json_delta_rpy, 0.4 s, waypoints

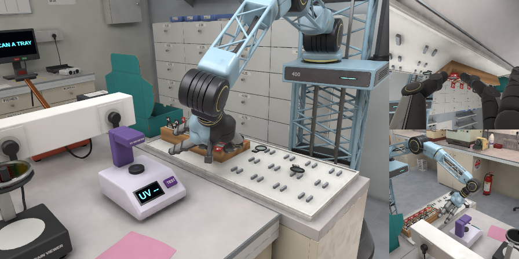R 787 -16 75, -59 -34 -74, 45 -89 4, 27, tips 0 -26 176, 30 125 157, 0 24 178, -30 125 157. Camera 1427 468 430, -70 -62 -35, -65 76 -5

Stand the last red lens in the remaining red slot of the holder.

{"arm": {"position": {"x": -11.8, "y": 9.7, "z": -5.9}, "rotation": {"roll": 0.3, "pitch": 0.1, "yaw": 20.7}, "thumb": {"thumb_x": 0.0, "thumb_y": 0.1, "thumb_z": 0.0}, "index": {"index_x": 0.0, "index_y": -0.5, "index_z": 0.0}, "middle": {"middle_x": 0.0, "middle_y": 0.6, "middle_z": 0.2}, "ring": {"ring_x": 0.0, "ring_y": 0.2, "ring_z": 0.3}}}
